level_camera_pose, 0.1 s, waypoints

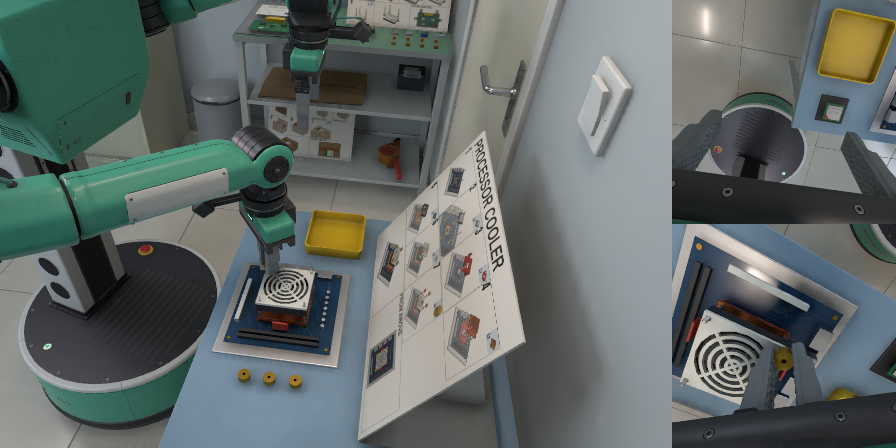R -87 597 586, 1 100 -1, -50 1 86, 16. L -33 450 852, -1 100 0, -12 0 -99, 110. Camera 675, 3 66 76, 100 -4 0
R478649397501600499450501586016 L492613463499600500488500401110

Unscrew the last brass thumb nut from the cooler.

R478649397500600499404500530009 L492613463500600500487500401110
